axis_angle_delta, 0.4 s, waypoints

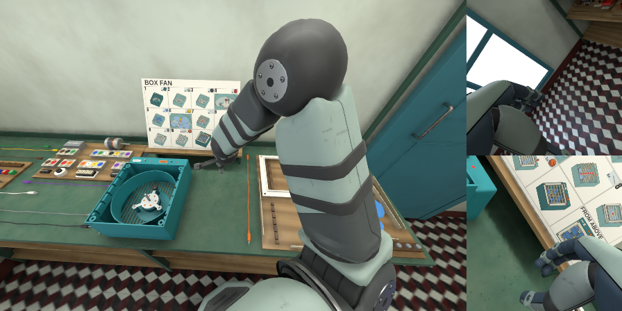R 499 -204 171, 0 0 -100, 92 -38 0, 32, tips 12 17 105, 20 61 105, 5 61 105, -8 34 56. L 143 595 164, 0 -1 -100, -63 -78 1, 81, tips 13 10 103, 18 -89 104, 3 -89 105, -11 -90 102. Base. Head -31 46. Camera 124 -31 654, 60 -37 -71, -52 -86 1

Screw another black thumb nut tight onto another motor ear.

right position: -0.4 -1.1 -0.1; rotation: 0.95 -0.24 -0.18 0.5; gripper: 3.2; thumb: 0.0 0.0 0.0; index: 0.0 0.0 0.0; middle: 0.0 0.0 -0.1; ring: 0.0 0.0 0.0
left position: -0.3 -1.1 0.7; rotation: 0.93 -0.36 -0.02 0.7
base: -4.2 -6.7 -9.7
